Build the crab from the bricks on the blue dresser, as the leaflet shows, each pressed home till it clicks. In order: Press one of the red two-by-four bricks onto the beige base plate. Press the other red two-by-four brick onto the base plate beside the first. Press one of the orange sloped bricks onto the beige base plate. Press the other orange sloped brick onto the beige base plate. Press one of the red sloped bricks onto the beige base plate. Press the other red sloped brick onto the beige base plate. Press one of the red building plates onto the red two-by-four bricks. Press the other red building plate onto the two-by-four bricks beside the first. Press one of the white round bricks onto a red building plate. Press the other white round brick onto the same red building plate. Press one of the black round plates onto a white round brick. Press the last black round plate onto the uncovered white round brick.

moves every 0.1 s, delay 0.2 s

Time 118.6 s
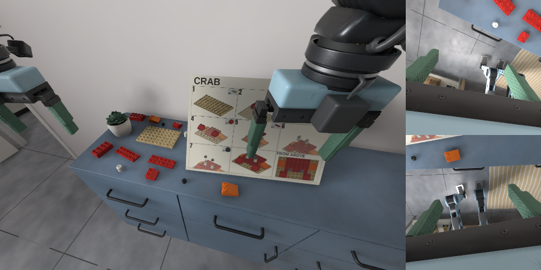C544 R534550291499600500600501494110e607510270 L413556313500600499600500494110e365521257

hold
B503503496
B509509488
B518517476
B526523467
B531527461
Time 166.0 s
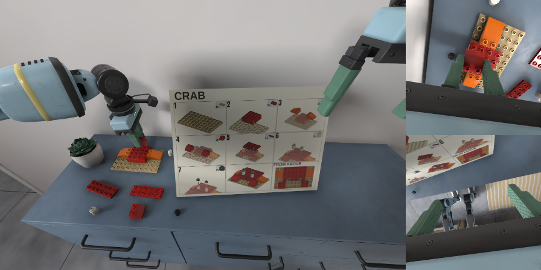C544 R563536300499600500600501494110e620511258 L444595341507600500496500400031e389532285

L486501486499541501500e489499491
L486501486500542500500e489502492
L486502486500542500500e489501491
L486503486499541501500
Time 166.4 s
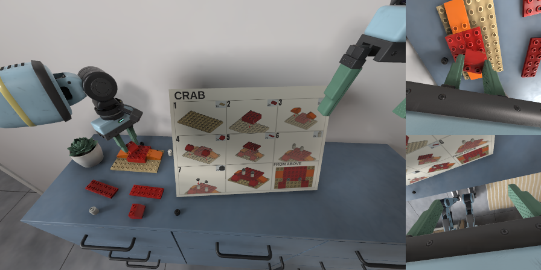C544 R563536301499600500600501494110e620511258 L437595335505600496438500421031e384533281

L487502487500541500500
L487507486500540500500
L490506491500532500500
L495506495500522500500
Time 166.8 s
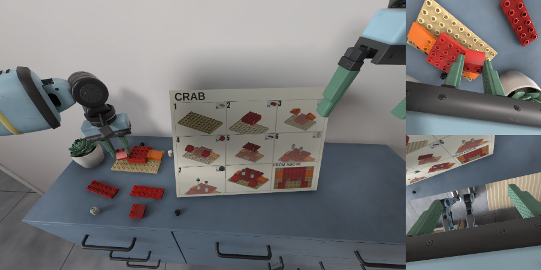C544 R563537301499600500600501494110e620512258 L431597329502600493404500473031e379535277

L498504498500511500500
hold
hold
L501505501500501500500e502498502
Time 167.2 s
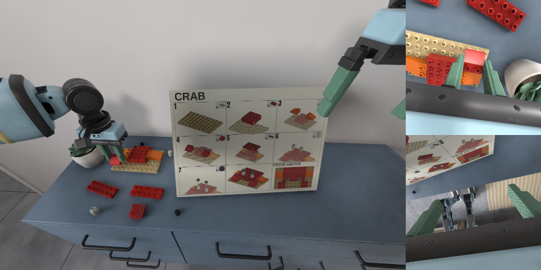C544 R563537301499600500600501494110e620512258 L429599327500600493400500508031e376537275

L501510501
L501511501
L500510501
L500508501
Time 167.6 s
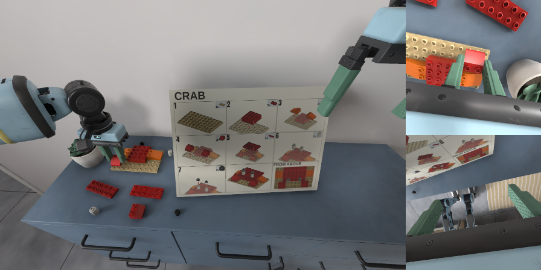C544 R563536301499600500600501494110e620511258 L429601327500600493400500509031e377536275

L501506501
L501504500
L500503500
hold
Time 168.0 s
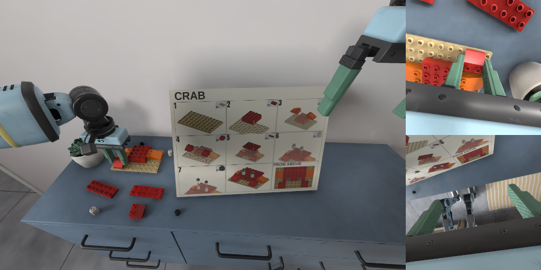C544 R563536301499600500600501494110e620511258 L429604327500600493400500509031e377538276

hold
L500503500
L500506500
L500508500
L500509500
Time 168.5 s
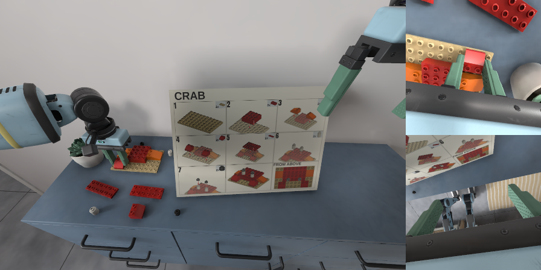C544 R563536301499600500600501494110e620511258 L429605327500600493400500509031e377538276

L500508500
L500507500
L500504500
L500501500
hold
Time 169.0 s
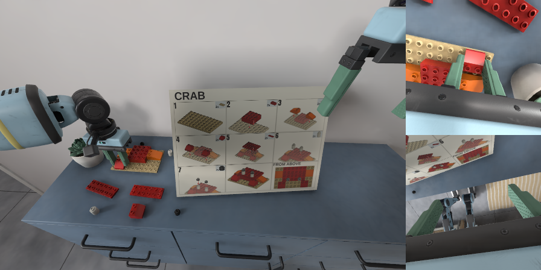C544 R563536301499600500600501494110e620512259 L429606327500600493400500509031e377539276

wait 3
L500503500
L500505500
L500507500
L500508500
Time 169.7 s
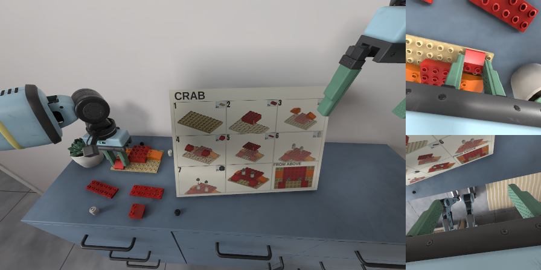C544 R563536301499600500600501494110e620512258 L429606327500600493400500509031e377539276

L500509500
L500508500
L500504500
L500500500
hold
L500499500
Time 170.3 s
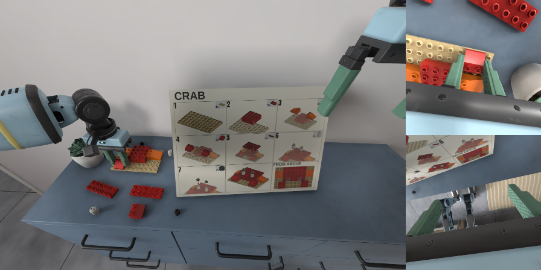C544 R563536301499600500600501494110e620511258 L429606327500600493400500509031e377539276

hold
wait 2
L500500500500501500510
hold
L500500500500500500500
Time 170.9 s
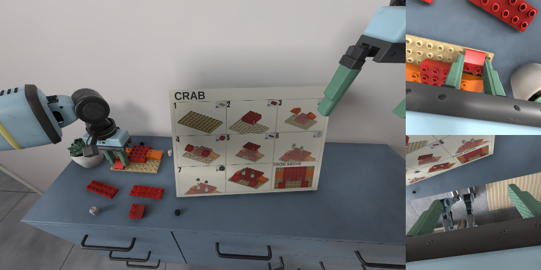C544 R563536300499600500600501494110e620511258 L429606327499600493400500509031e377539276

hold
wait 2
L500489500500499500500
L502479498500495500503e499487498
L508476489501482500500
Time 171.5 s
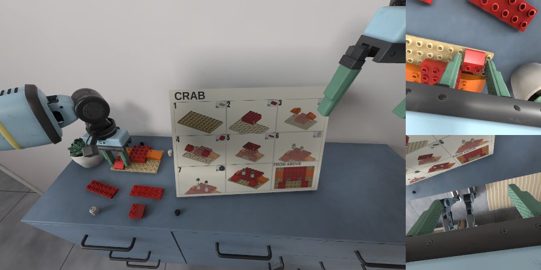C544 R563536301499600500600501494110e620511258 L429606327499600493400500510041e377539276

L514479478501468500504
L519485471501462500500
L522492468502461500500
Re500501500 L523497467501461501500e497494496
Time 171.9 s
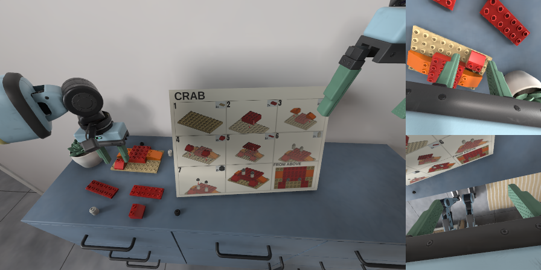C544 R563536301499600500600501494110e620511258 L433596321501600495403500476045e375534273

L522499466501461501504e500493499
L522500466501461501500e503495502
L523501467501461500500e504495504
L523504467500461500500
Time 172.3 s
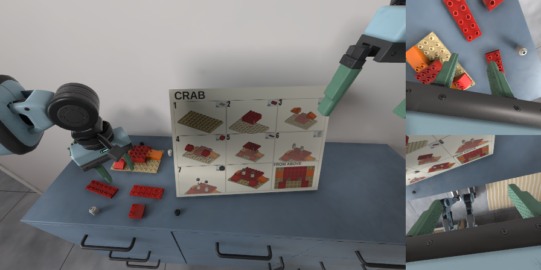C544 R563536300499600500600501494110e620511258 L442594308502600498427500431049e374532272

L521505468500462501500
L516507476500469501500
L510508485499479500500
L505506493499489500500
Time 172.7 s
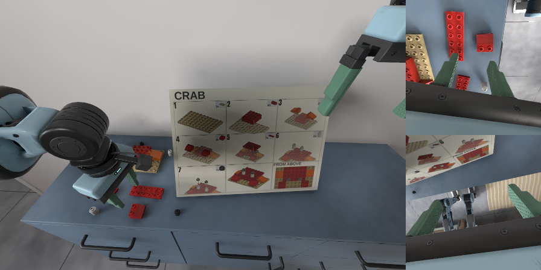C544 R563536300499600500600501494110e620511258 L452595293500600501477501403049e377531275

hold
hold
hold
L499509500500499500500
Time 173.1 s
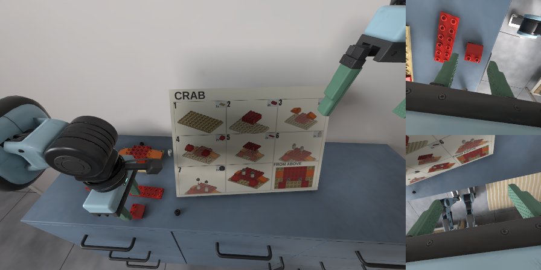C544 R563536300499600500600501494110e620511258 L454597289500600500497500400049e380531277

L499518499e499506501
L499520499e502505502
L500517500e501507502
L500512500
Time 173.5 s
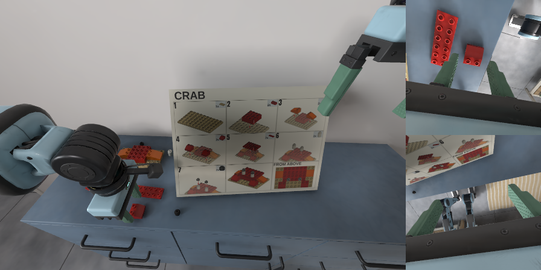C544 R563536300499600500600501494110e620511258 L454603289500600500498500400049e380533278

L500508500
L500505500
hold
hold
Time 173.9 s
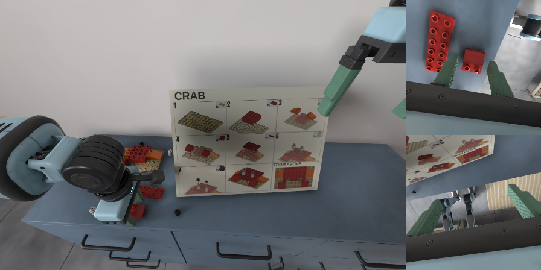C544 R563536301499600500600501494110e620511258 L454607289500600500498500400049e380536278

L500500500500500500468
hold
hold
hold
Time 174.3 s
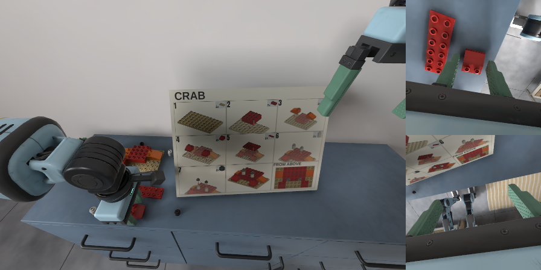C544 R563536301499600500600501494110e620511258 L454608289500600500498500400038e380536278

hold
hold
L500490501500502500500
L500480502500507500500
L500477509500520500500
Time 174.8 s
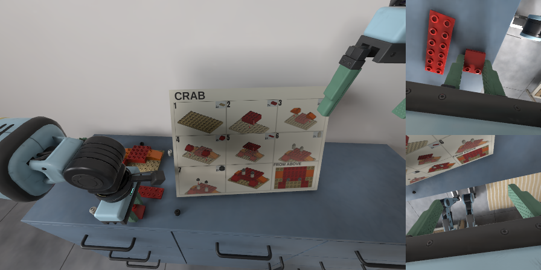C544 R563536301499600500600501494110e620511258 L454606289500600500497500400031e380535278

L500479518500532500500
L499483526500537500500e505490502
L499489530500538501500
L499495532500539501500
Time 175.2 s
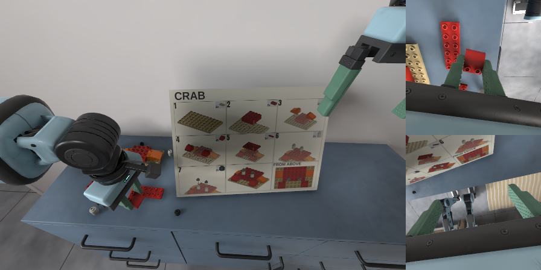C544 R563536301499600500600501494110e620511258 L454598295500600500463500407031e380532277

L500498532500539500500
L499500532501538500500e509500507
L499501532501538500500
L499502532500539500500
